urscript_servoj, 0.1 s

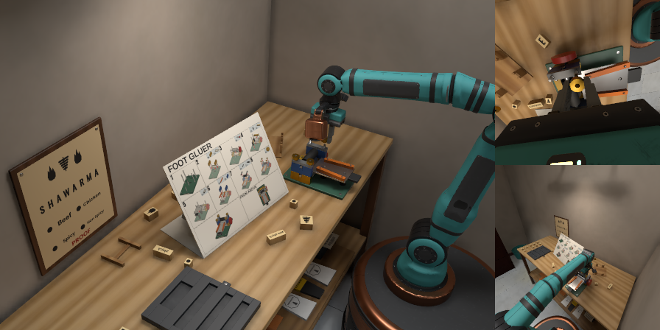R joints -5 -16 115 0 81 -84, 490 40 138, 0 0 -100, -100 0 0, 24. Base. Camera -43 1501 1110, 41 -70 -58, -86 -51 2
servoj([-0.0919, -0.2792, 2.0069, 0.0008, 1.4094, -1.4744])
rq_move(198)
set_base([0.000, 0.000, 0.0000])

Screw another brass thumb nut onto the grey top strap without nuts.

servoj([-0.0842, -0.2797, 2.0110, 0.0009, 1.4059, -1.4821])
rq_move(222)
set_base([0.000, 0.000, -0.0001])
